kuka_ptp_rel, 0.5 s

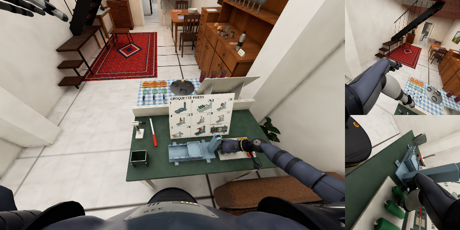R joints 3 59 -35 89 106 -41 -118, 414 -325 805, 42 3 -91, -7 100 0, 7, tips 15 32 124, 15 63 125, 7 44 67, -10 40 59, -21 39 54. L joints 92 60 -34 121 64 -103 102, 496 278 1471, 60 -47 -65, -70 -70 -13, 96, tips 15 12 123, 21 -106 124, 4 -106 125, -13 -107 122, -28 -104 102. Torso joints 821. Base. Head -1 52. Camera 126 -1 1526, 62 -1 -78, -2 -100 0

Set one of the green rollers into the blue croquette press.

R: PTP_REL {A1 -2.49, A2 5.49, A3 0.16, A4 7.48, A5 -2.62, A6 3.57, A7 5.70}
R: GRIP(0.0)
R: SET_middle({middle_x 0.1, middle_y 0.1, middle_z -2.4})
R: SET_ring({ring_x -0.3, ring_y 1.5, ring_z -2.4})
R: SET_little({little_x -0.4, little_y 1.1, little_z -2.3})
L: PTP_REL {A1 0.03, A2 0.06, A3 0.07, A4 0.11, A5 0.09, A6 -0.06, A7 0.05}
